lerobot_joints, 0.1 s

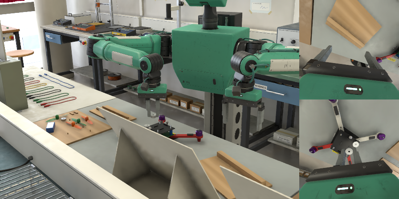R joints 98 19 -94 98 -82 87 -129, 544 1 122, 0 0 -100, 47 -88 0, 24. L joints 105 63 -97 102 98 -95 -143, 564 384 171, 0 0 -100, -3 -100 0, 110. Torso joints 594. Base. Camera 1688 825 680, -76 -56 -33, -58 81 -4
{"right_j1.pos": 98.5, "right_j2.pos": 18.7, "right_j3.pos": -94.4, "right_j4.pos": 98.4, "right_j5.pos": -82.3, "right_j6.pos": 87.2, "right_j7.pos": -128.6, "right_grip.pos": 22, "left_j1.pos": 105.3, "left_j2.pos": 63.3, "left_j3.pos": -96.5, "left_j4.pos": 102.4, "left_j5.pos": 97.9, "left_j6.pos": -95.5, "left_j7.pos": -142.9, "left_grip.pos": 100, "t1.pos": 593.5, "forward.pos": 0.0, "left.pos": 0.0, "turn_left.pos": 0.0}

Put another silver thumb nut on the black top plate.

{"right_j1.pos": 98.8, "right_j2.pos": 14.9, "right_j3.pos": -94.2, "right_j4.pos": 98.6, "right_j5.pos": -82.2, "right_j6.pos": 86.7, "right_j7.pos": -143.2, "right_grip.pos": 0, "left_j1.pos": 105.4, "left_j2.pos": 63.2, "left_j3.pos": -96.5, "left_j4.pos": 102.3, "left_j5.pos": 98.0, "left_j6.pos": -95.7, "left_j7.pos": -142.9, "left_grip.pos": 100, "t1.pos": 591.6, "forward.pos": 0.0, "left.pos": 0.0, "turn_left.pos": 0.0}
